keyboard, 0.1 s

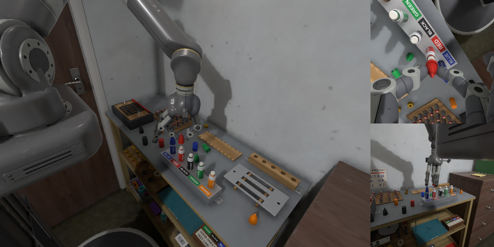R -6 415 547, -5 100 0, -100 -5 0, 14, tips 0 -20 175, 30 94 176, 0 17 177, -30 95 176. Base. Camera 584, 1 55 83, 100 -2 0

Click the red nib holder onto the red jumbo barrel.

> f1 x13
